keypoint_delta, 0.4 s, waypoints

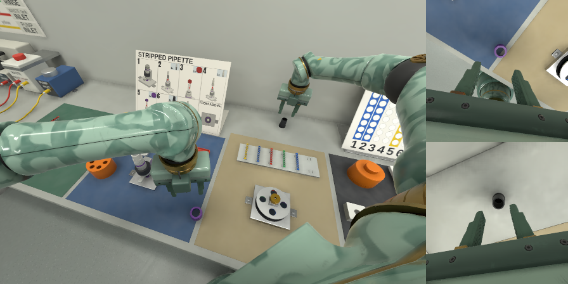R 317 460 586, 6 99 13, 91 0 -41, 43. L -63 389 192, -1 100 0, 100 1 9, 54. Base. Head -28 48. Camera 546, 0 74 67, 100 0 0

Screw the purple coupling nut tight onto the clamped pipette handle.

R500500500 L510598491507500500498501500 B500500500
